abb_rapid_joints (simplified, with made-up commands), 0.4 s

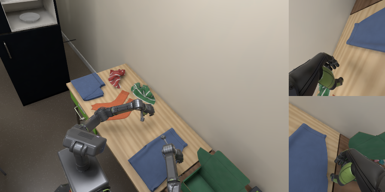R joints 106 34 -102 93 -108 76 -106, 570 -148 990, -9 2 -100, 98 -20 -9, 37, tips 15 21 124, 21 73 125, 4 73 125, -13 73 122, -27 75 109. L joints 65 32 -39 87 38 -89 4, 624 241 996, 11 29 -95, -93 35 0, 36, tips 15 -21 124, 21 -72 125, 4 -73 125, -13 -73 122, -27 -75 109. Torso joints 383. Base. Camera -70 -457 2217, 46 52 -72, 82 -55 14
T_ROB_R: MoveAbsJ [105.6,33.8,-101.9,93.2,-108.1,75.9,-105.9], v10, fine, tool0;
T_ROB_R: g_MoveTo 36.9;
T_ROB_R: Set_thumb [15.3,20.7,124.1];
T_ROB_R: Set_index [20.9,72.5,125.3];
T_ROB_R: Set_middle [3.9,72.5,125.3];
T_ROB_R: Set_ring [-12.8,73.3,121.6];
T_ROB_R: Set_little [-27.4,75.2,109.0];
T_ROB_L: MoveAbsJ [64.5,31.9,-39.0,87.4,38.2,-88.7,3.5], v10, fine, tool0;
T_ROB_L: g_MoveTo 36.4;
T_ROB_L: Set_thumb [14.9,-21.1,124.0];
T_ROB_L: Set_index [20.9,-72.4,125.4];
T_ROB_L: Set_middle [4.3,-72.5,125.1];
T_ROB_L: Set_ring [-12.6,-72.8,121.8];
T_ROB_L: Set_little [-27.4,-75.4,108.8];
Set_torso [383.0];
Set_base [0.0,0.0,0.0];

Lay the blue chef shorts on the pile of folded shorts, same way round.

T_ROB_R: MoveAbsJ [105.6,33.6,-101.9,93.3,-108.2,76.1,-105.7], v30, fine, tool0;
T_ROB_R: g_MoveTo 37.3;
T_ROB_R: Set_thumb [15.2,20.0,124.2];
T_ROB_R: Set_index [21.0,72.8,125.0];
T_ROB_R: Set_middle [3.9,73.4,124.9];
T_ROB_R: Set_ring [-12.8,73.4,121.6];
T_ROB_R: Set_little [-27.1,74.5,109.2];
T_ROB_L: MoveAbsJ [64.4,32.1,-38.9,87.5,38.3,-88.7,3.4], v40, fine, tool0;
T_ROB_L: g_MoveTo 36.5;
T_ROB_L: Set_thumb [14.8,-21.2,124.0];
T_ROB_L: Set_index [20.9,-72.6,125.3];
T_ROB_L: Set_middle [3.9,-72.7,124.7];
T_ROB_L: Set_ring [-12.7,-73.1,121.5];
T_ROB_L: Set_little [-27.6,-74.6,109.1];
Set_base [0.3,-19.9,2.6];
